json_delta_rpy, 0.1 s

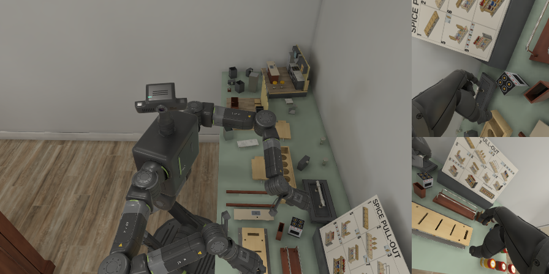R 442 -329 1070, 0 0 -100, 99 17 0, 63, tips 15 8 125, 24 85 125, 6 86 125, -10 40 66, -21 39 59. L 569 67 949, 2 43 -90, -100 5 1, 48, tips 15 -3 124, 15 -90 125, 6 -44 74, -10 -40 66, -21 -39 59. Base. Camera 516 -777 2124, -29 66 -69, 93 38 -3

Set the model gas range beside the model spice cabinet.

{"left": {"position": {"x": 6.2, "y": -10.3, "z": -11.5}, "rotation": {"roll": 0.7, "pitch": -0.2, "yaw": 0.0}}}
